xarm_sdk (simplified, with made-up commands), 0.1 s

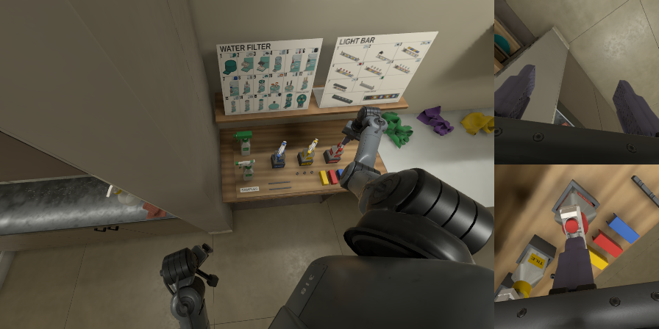R 138 -783 1071, 0 0 -100, -100 -8 0, 0. L 310 89 1147, 0 0 -100, 0 100 0, 94. Base. Head -50 65. Camera 200 -48 1886, 28 -33 -90, -77 -64 0
right.set_servo_cartesian([137.7, -783.1, 1070.8, 179.8, 0.1, -85.7])
right.set_gripper_position(0)
left.set_servo_cartesian([309.9, 88.8, 1146.7, -179.9, 0.0, 180.0])
left.set_gripper_position(850)
base.move(0.0, 0.0, 0.0)
head.move(-50.0, 64.5)

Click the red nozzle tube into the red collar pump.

right.set_servo_cartesian([137.0, -781.7, 1068.8, 180.0, 0.2, -85.7])
left.set_servo_cartesian([309.7, 90.8, 1147.6, -180.0, 0.0, 180.0])
